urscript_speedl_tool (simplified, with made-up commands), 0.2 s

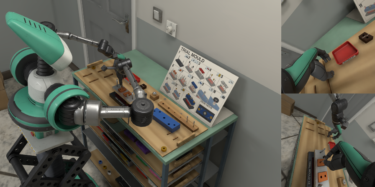R -108 984 1392, -1 100 8, -13 -8 99, 0, tips 16 36 124, 16 54 126, 6 43 70, -10 41 61, -22 40 55. L -125 1052 1625, 0 100 0, -80 0 -60, 38, tips 15 -20 125, 24 -73 125, 6 -73 125, -10 -40 66, -22 -39 59. Base. Camera 1121, 0 61 79, 100 0 0

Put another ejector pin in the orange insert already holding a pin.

right: speedl(in_tool([0.001, 0.000, 0.006, 0.00, 0.00, 0.00]), a=5)
right: rq_move(253)
right: set_thumb([0.000, 0.000, 0.000])
right: set_index([0.000, 0.000, 0.000])
right: set_middle([0.000, 0.000, 0.000])
right: set_ring([0.000, 0.000, 0.000])
right: set_little([0.000, 0.000, 0.000])
left: speedl(in_tool([0.000, 0.000, 0.000, 0.00, 0.00, 0.00]), a=5)
left: rq_move(154)
left: set_thumb([0.000, 0.000, 0.000])
left: set_index([0.000, 0.000, 0.000])
left: set_middle([0.000, 0.000, 0.000])
left: set_ring([0.000, 0.000, 0.000])
left: set_little([0.000, 0.000, 0.000])
set_base([0.000, 0.000, 0.00])
